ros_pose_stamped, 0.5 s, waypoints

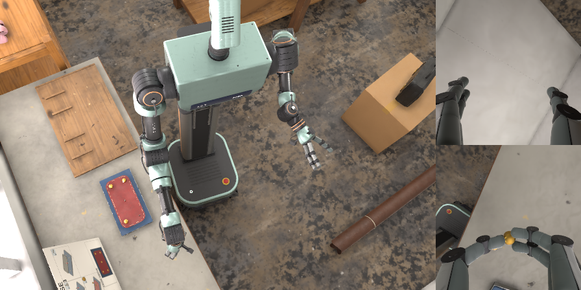R 520 -292 917, 10 -1 -100, 66 -75 7, 9, tips 0 -14 129, 12 12 131, -12 13 131. L 386 371 1171, 90 36 -23, -43 78 -45, 126, tips 0 75 145, 12 -74 147, -12 -74 147. Base. Camera 694 -281 2539, -33 17 -93, 31 95 7
right_pose: {position: {x: 0.5195, y: -0.2920, z: 0.9167}, orientation: {x: 0.934, y: 0.354, z: 0.042, w: 0.024}}
right_gripper: {position: 0.0087}
right_thumb: {thumb_x: 0.0000, thumb_y: -0.0137, thumb_z: 0.1291}
right_index: {index_x: 0.0115, index_y: 0.0118, index_z: 0.1311}
right_middle: {middle_x: -0.0115, middle_y: 0.0125, middle_z: 0.1308}
left_pose: {position: {x: 0.3864, y: 0.3712, z: 1.1705}, orientation: {x: -0.329, y: 0.712, z: -0.030, w: 0.620}}
left_gripper: {position: 0.1261}
left_thumb: {thumb_x: 0.0000, thumb_y: 0.0751, thumb_z: 0.1454}
left_index: {index_x: 0.0115, index_y: -0.0741, index_z: 0.1465}
left_middle: {middle_x: -0.0115, middle_y: -0.0741, middle_z: 0.1465}
base: {forward: 0.0000, left: 0.0000, turn_left: 0.000}

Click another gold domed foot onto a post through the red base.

right_pose: {position: {x: 0.4288, y: -0.3523, z: 0.9478}, orientation: {x: 0.902, y: 0.414, z: 0.091, w: 0.086}}
right_gripper: {position: 0.0000}
right_thumb: {thumb_x: 0.0000, thumb_y: -0.0057, thumb_z: 0.1250}
right_index: {index_x: 0.0115, index_y: 0.0038, index_z: 0.1271}
right_middle: {middle_x: -0.0115, middle_y: 0.0047, middle_z: 0.1268}
left_pose: {position: {x: 0.3854, y: 0.3708, z: 1.1709}, orientation: {x: -0.328, y: 0.712, z: -0.030, w: 0.620}}
base: {forward: -0.0001, left: 0.0000, turn_left: 0.000}
